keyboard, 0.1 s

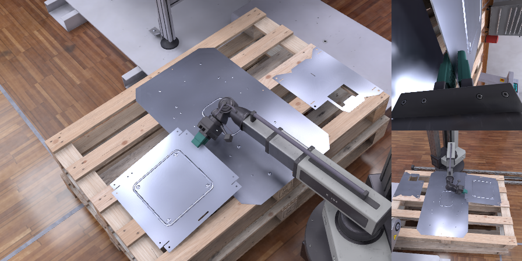R -140 1550 1119, -69 43 -58, -33 -90 -28, 8. Base. Camera 1978, -8 79 60, 100 9 0

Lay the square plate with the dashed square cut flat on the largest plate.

> d13 r1 w20 x8
